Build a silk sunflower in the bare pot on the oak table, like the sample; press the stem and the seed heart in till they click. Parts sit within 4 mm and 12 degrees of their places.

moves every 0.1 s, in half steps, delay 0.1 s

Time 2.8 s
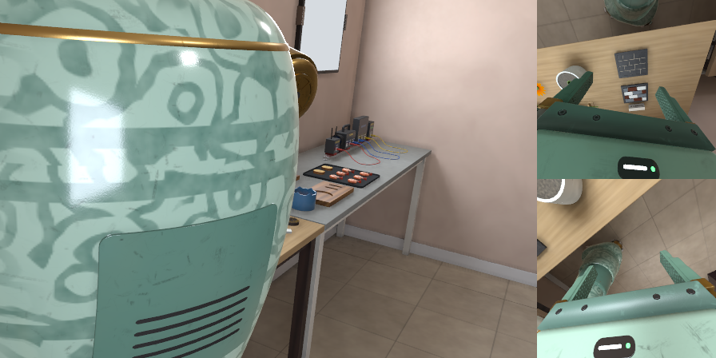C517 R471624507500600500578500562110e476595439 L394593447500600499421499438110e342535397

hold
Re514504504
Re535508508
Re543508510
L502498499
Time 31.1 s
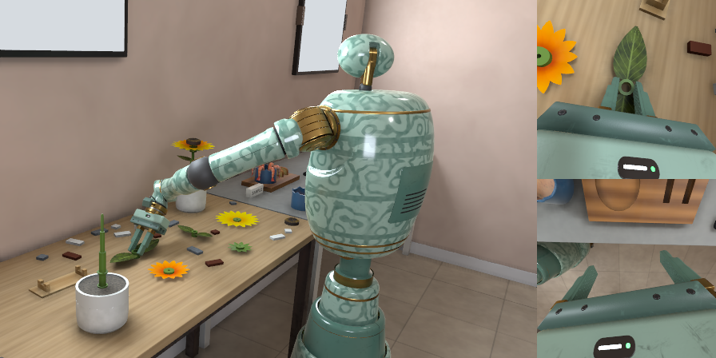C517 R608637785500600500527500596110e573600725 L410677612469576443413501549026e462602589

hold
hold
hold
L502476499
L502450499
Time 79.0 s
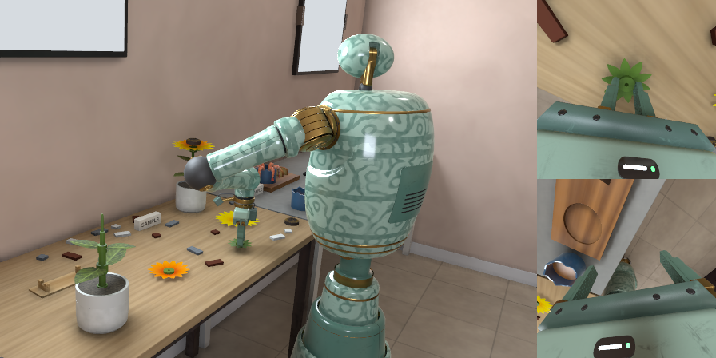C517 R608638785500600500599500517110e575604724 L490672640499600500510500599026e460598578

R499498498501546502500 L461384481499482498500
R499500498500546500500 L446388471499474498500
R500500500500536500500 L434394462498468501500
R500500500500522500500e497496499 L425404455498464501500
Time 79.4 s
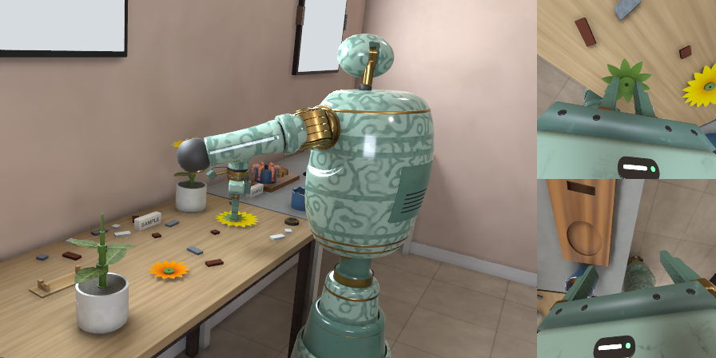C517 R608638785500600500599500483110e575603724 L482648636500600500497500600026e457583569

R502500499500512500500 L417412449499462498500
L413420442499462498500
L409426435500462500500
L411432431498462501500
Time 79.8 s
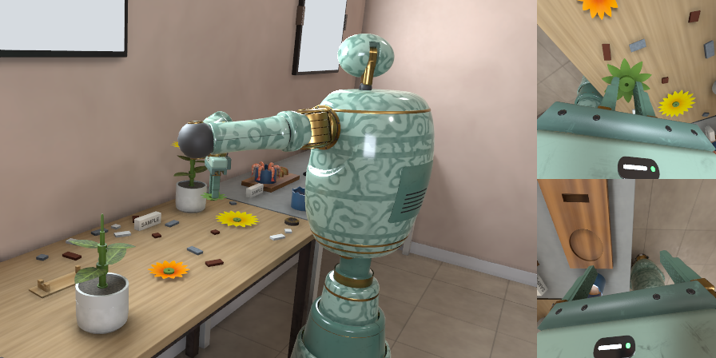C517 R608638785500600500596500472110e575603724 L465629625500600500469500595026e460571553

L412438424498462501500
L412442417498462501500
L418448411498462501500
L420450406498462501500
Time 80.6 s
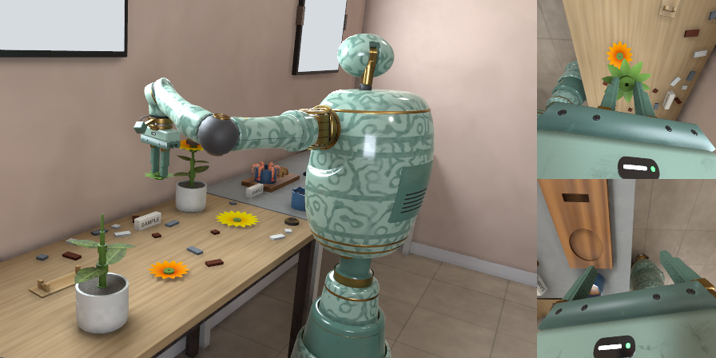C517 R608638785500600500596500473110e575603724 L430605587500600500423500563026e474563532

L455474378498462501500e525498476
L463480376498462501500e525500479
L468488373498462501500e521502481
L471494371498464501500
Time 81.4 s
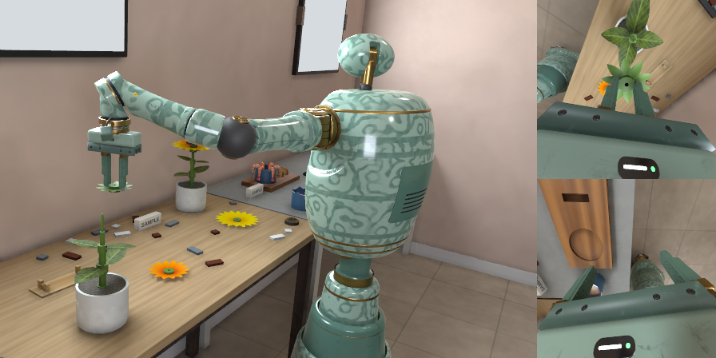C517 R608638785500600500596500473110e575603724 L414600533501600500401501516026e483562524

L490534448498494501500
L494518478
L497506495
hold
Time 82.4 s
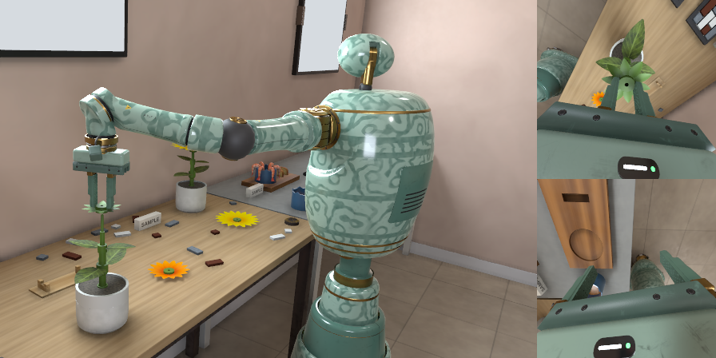C517 R608638785500600500596500473110e575603724 L412607521501600500401501510026e483563524

hold
hold
L501502502
L502504503
L501506502
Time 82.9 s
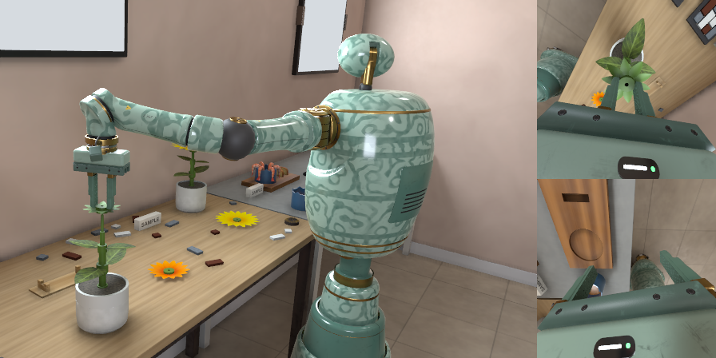C517 R608638785500600500596500473110e575603724 L412607521501600500401501510026e483563524

L500508500
L500510500
L500510500
L502508499
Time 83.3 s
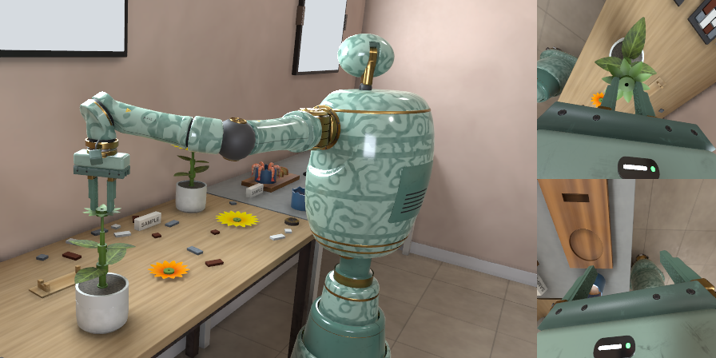C517 R608638785500600500596500473110e575603724 L412610522501600500401501510026e483563524

L502508499
L500508500
L500510500
L502510499
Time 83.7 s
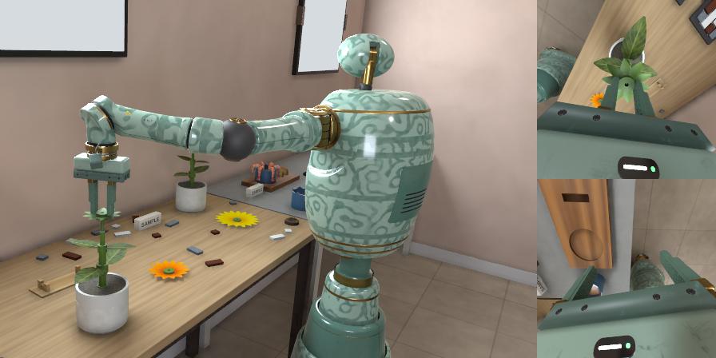C517 R608638785500600500596500473110e575603724 L412612522501600500401501510026e483563524

L502508499e503510498
L500508500
L500510500
L500510500
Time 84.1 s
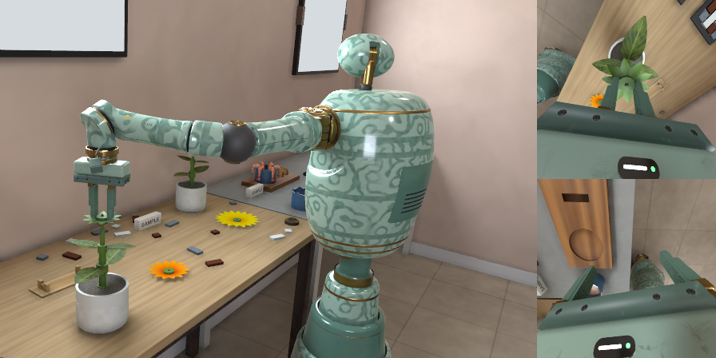C517 R608638785500600500596500473110e575603724 L412614522501600500401501510026e484564524

L502508499
L502508499
L502510499
L500510500
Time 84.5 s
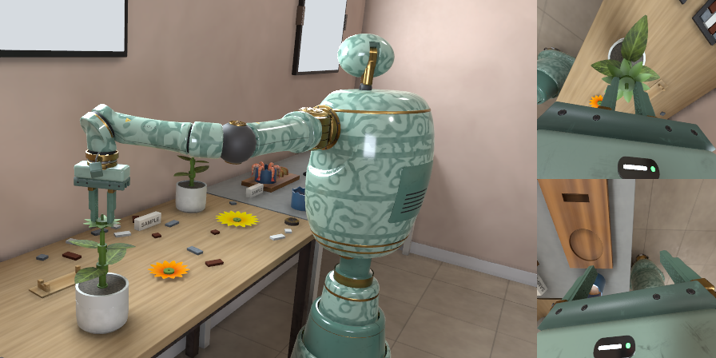C517 R608638785500600500596500473110e575603724 L412616521501600500401501510026e484564523

L500508500
L500508500
L502508499
L500510500
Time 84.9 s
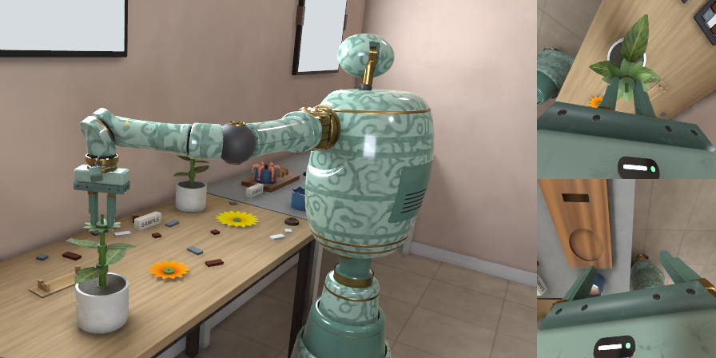C517 R608638785500600500596500473110e575603724 L412618522501600500401501510026e484565523

L500508500
L500504500
hold
hold
L500500500
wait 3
L500500500500500500514
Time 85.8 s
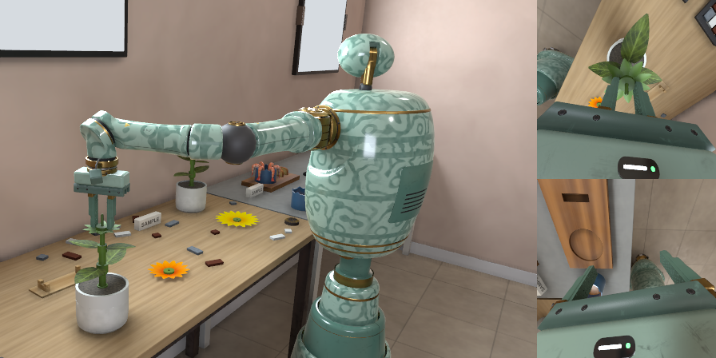C517 R608638785500600500596500473110e575603724 L412619522501600500401501510026e484565523

hold
hold
hold
L500492500
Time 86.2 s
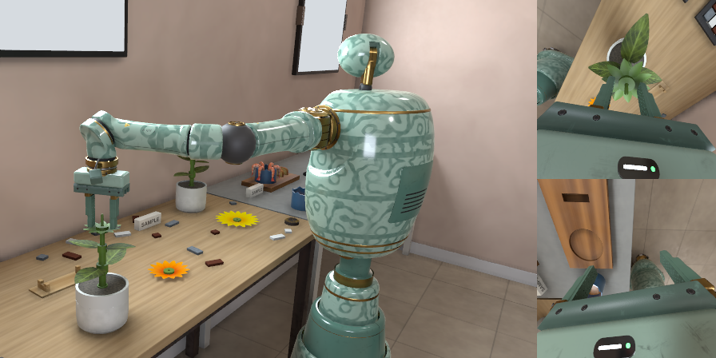C517 R608638785500600500596500473110e575603724 L412620522501600500401501510040e484565524

L500470500
L509454516500502500500
L523448551500504500500
L534454582500508500503
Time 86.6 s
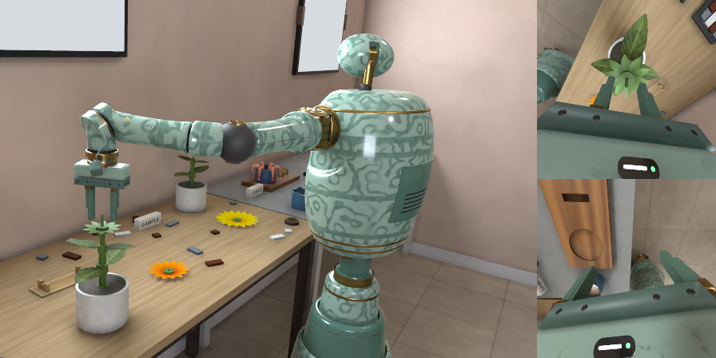C517 R608638785500600500596500473110e575603724 L413614523501600500401501511040e484564523

L543472605500514500500
L547488616500520500500
L548500618502524499500e503500498
L548506618503528498504e491508505
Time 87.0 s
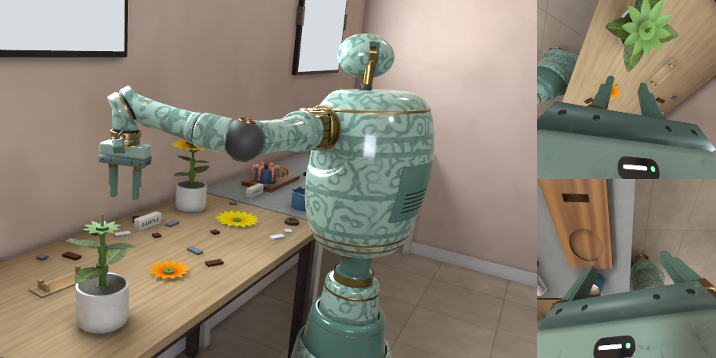C517 R608638785500600500596500473110e575603724 L421607544499600498402500521043e488562520

L549510620502532499500
L549512620502532499500
L548516618501530497500
L548518618501530497500
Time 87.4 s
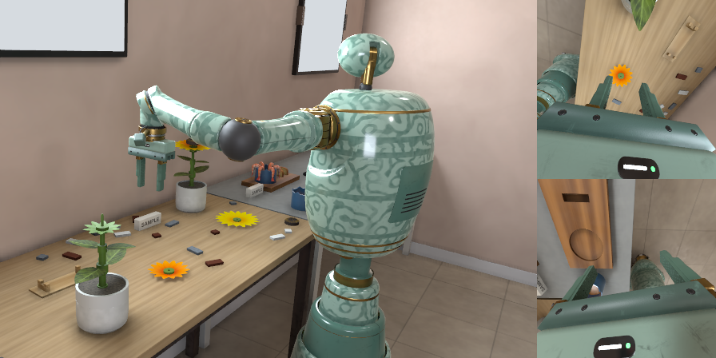C517 R608638785500600500596500473110e575603724 L431609570499600499409500542047e485562522

L548520618502532499500
L548522618502532499500
L548524618502530499500
L547526616502530499500
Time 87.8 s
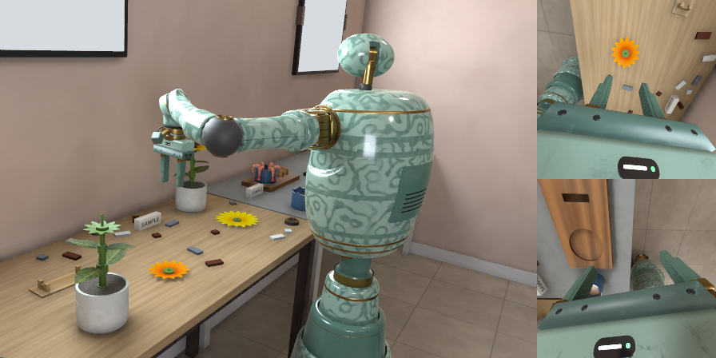C517 R608638785500600500596500473110e575603724 L441613595499600498422500562047e474563532

L546526614502532499500
L548528613502530499500e446516589
L548530613502530499500e451512598
L548530613502530499500
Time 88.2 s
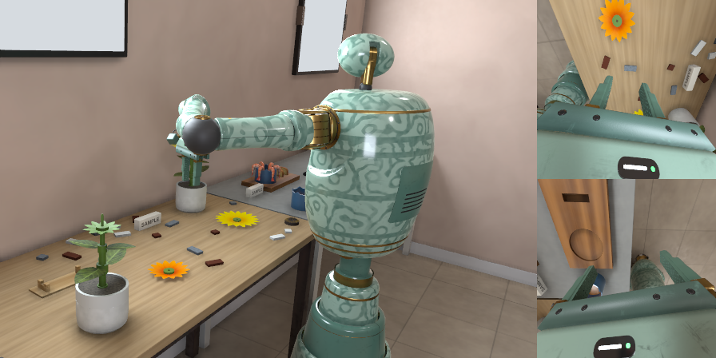C517 R608638785500600500596500473110e575603724 L451619620499600499438501578047e462567550

L545532613502530499500
L546536614500532500500
L545538613501532502500
L546540610503530501500
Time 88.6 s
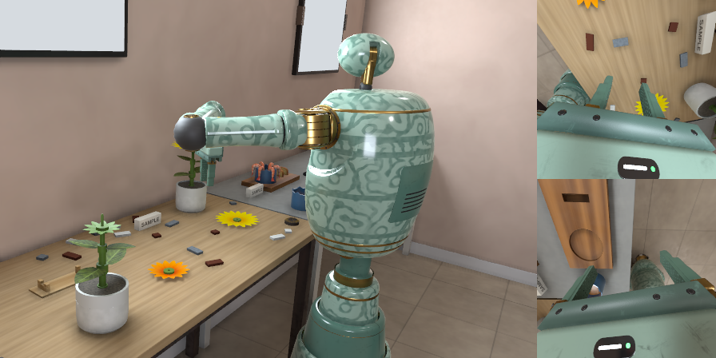C517 R608638785500600500596500473110e575603724 L461627645500600498458501591047e454572574

L546542610502530499500
L545544608502530499500
L543548609503532501500
L544552607503530501500
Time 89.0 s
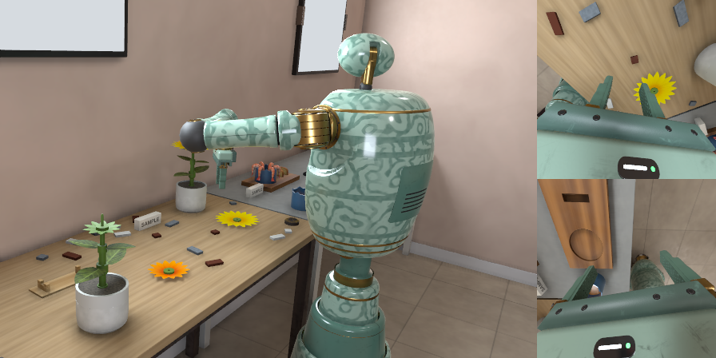C517 R608638785500600500596500473110e575603724 L471636669500600499480501598047e455579600

L542556603503528501500
L540564600503526501500
L536574594501522502500
L531580581501518502500
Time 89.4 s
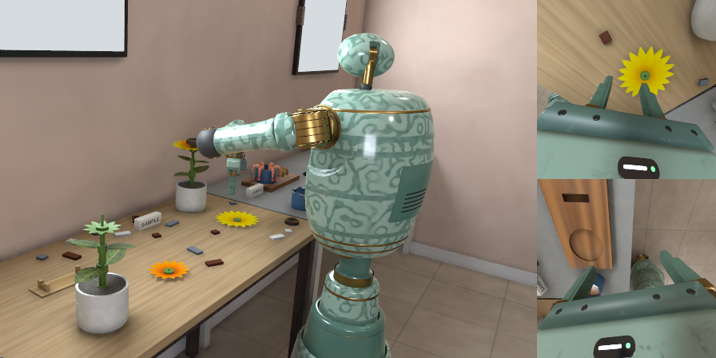C517 R608638785500600500596500473110e575603724 L480649692500600499501501600047e466588622

L522580557503510501500
L512568532503504501500
L504542514
L500518504
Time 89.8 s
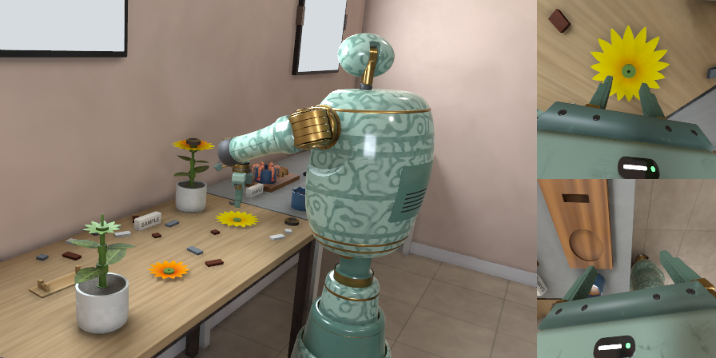C517 R608638785500600500596500473110e575603724 L486665706500600498510501599047e480597636

L498506501
hold
L499500498
hold
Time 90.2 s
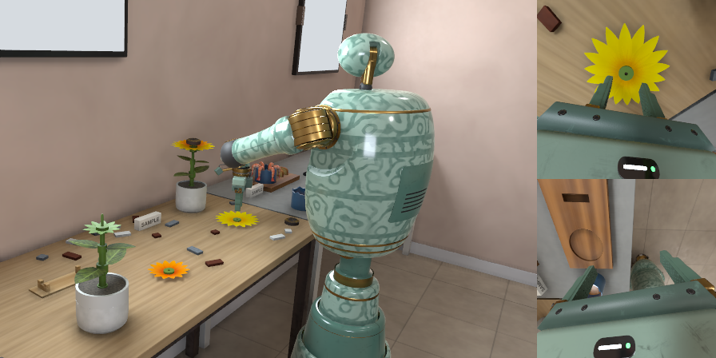C517 R608638785500600500596500473110e575603724 L486668706500600499510501599047e481598636

L499508498
L499528498
L499544498
L500546500
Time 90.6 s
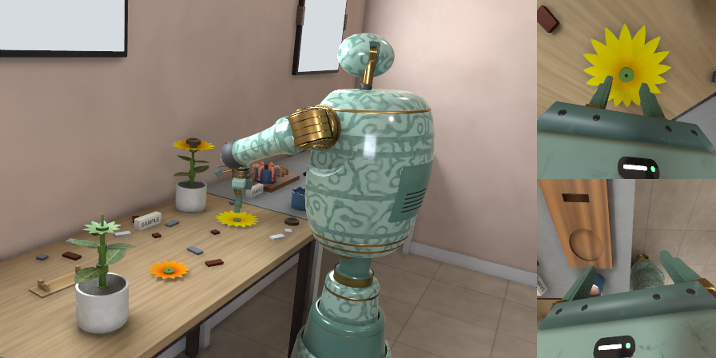C517 R608638785500600500596500473110e575603724 L485671706500600499510501599047e482599636

L500538500
L500522500
L501510497
L502502499
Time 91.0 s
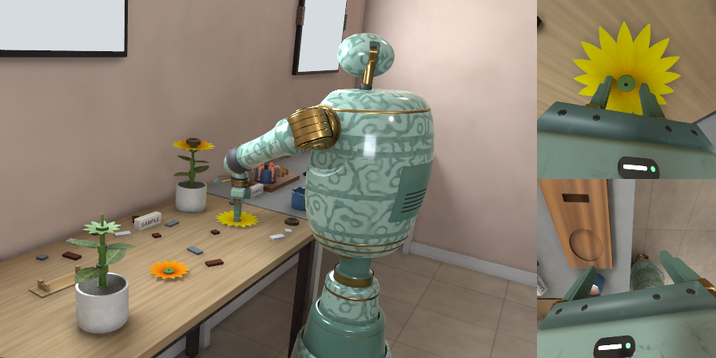C517 R608638785500600500596500473110e575603724 L485679706500600499510501599047e486603638

hold
hold
L500502500500500500479
hold
hold
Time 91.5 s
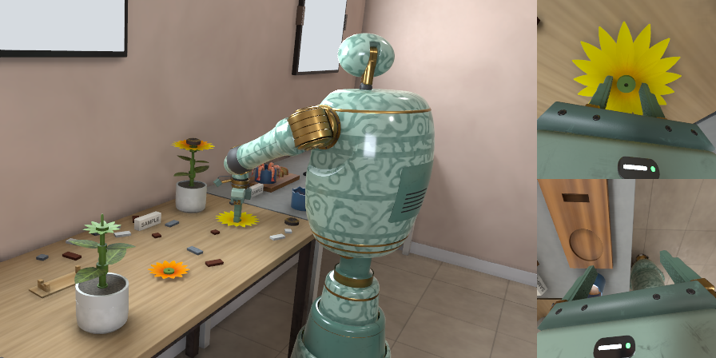C517 R608638785500600500596500473110e575603724 L485679706500600499510501599046e486603638

hold
hold
L501500497500500500493
L502500499500500500504
L500500500
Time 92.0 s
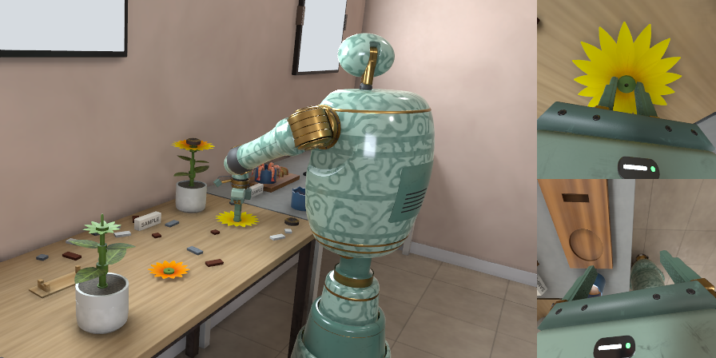C517 R608638785500600500596500473110e575603724 L486679706500600499510501599030e486603638

hold
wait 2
L499476498
L498446497
L495414487500498500500
